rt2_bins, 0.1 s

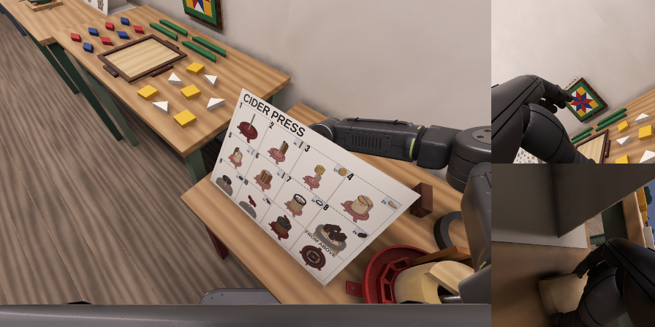R 587 -123 14, 42 -4 -91, 11 99 0, 28, tips 12 11 104, 12 68 105, 5 36 58, -8 34 52, -17 33 47. L 451 405 419, 55 -27 -79, -71 34 -62, 81, tips 13 10 103, 18 -89 104, 3 -90 105, -11 -90 102, -24 -88 86. Base. Head 0 54. Camera 125 1 585, 58 0 -81, 0 -100 0

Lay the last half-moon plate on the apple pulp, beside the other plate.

0 128 128 128 128 128 128 211 128 128 128 128 128 128 128 128 128 128 128 128 128 128 128 128 128 128 128 128 128 0 128 128 128 128 128 128 128 128 128 128 128 128 128 128 128 128 128 128 128 128
